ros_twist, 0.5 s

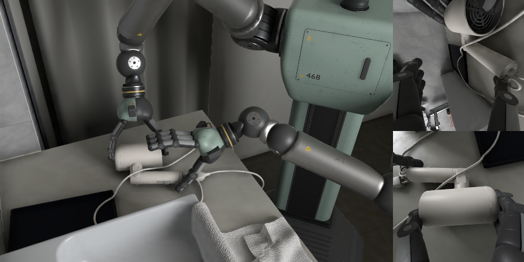R 390 -445 43, 47 26 -84, 49 -87 0, 124, tips 0 -70 145, 23 68 146, 0 72 146, -23 68 146. L 448 -335 88, 56 -74 -37, -5 41 -91, 126, tips 0 78 144, 23 -74 147, 0 -74 147, -23 -74 147. Camera 1114 -13 798, -73 -27 -63, -36 93 1

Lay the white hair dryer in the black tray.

right_twist: {linear: {x: 0.000, y: 0.000, z: 0.000}, angular: {x: 0.00, y: 0.00, z: 0.00}}
right_gripper: {position: 0.110}
right_thumb: {thumb_x: 0.000, thumb_y: -0.004, thumb_z: 0.000}
right_index: {index_x: 0.000, index_y: 0.000, index_z: 0.000}
right_middle: {middle_x: 0.000, middle_y: -0.002, middle_z: 0.000}
right_ring: {ring_x: 0.000, ring_y: 0.000, ring_z: 0.000}
left_twist: {linear: {x: -0.043, y: -0.008, z: -0.001}, angular: {x: 0.00, y: 0.03, z: 0.03}}
left_gripper: {position: 0.126}
left_thumb: {thumb_x: 0.000, thumb_y: -0.008, thumb_z: 0.004}
left_index: {index_x: 0.000, index_y: 0.000, index_z: 0.000}
left_middle: {middle_x: 0.000, middle_y: 0.000, middle_z: 0.000}
left_ring: {ring_x: 0.000, ring_y: 0.000, ring_z: 0.000}
